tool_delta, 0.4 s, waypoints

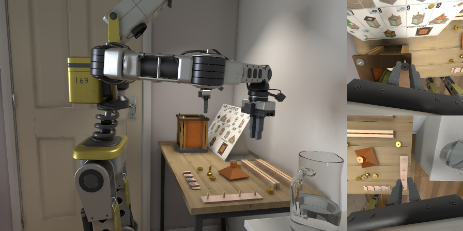R 288 184 832, 0 100 0, 42 0 -91, 16. L 188 172 1408, 0 100 0, -12 0 -99, 21. Base. Camera 1199, 0 14 99, 100 -2 0

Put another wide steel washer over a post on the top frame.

L500500525500500500494 B500500500
